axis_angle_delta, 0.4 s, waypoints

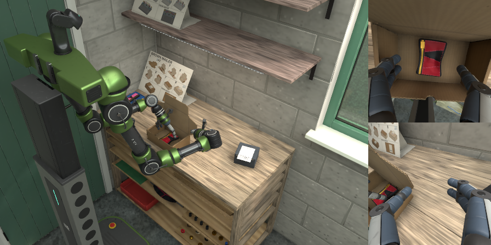R 623 -251 1027, 72 46 -53, 54 -84 0, 72, tips 0 -46 146, 12 44 147, -12 44 147. L 559 -21 938, 23 -1 -97, -2 -100 0, 113, tips 0 65 146, 12 -65 147, -12 -66 146. Camera -544 -1165 2274, 58 53 -62, 67 -74 0

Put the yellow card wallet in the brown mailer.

right position: 0.0 0.0 0.0; rotation: 0.28 0.84 -0.46 0.7; thumb: 0.0 0.0 0.0; middle: 0.0 0.0 0.0
left position: -0.6 7.5 4.0; rotation: -0.01 0.12 0.99 6.0; gripper: 11.4; thumb: 0.0 0.0 0.0; index: 0.0 0.0 0.0; middle: 0.0 0.1 0.0
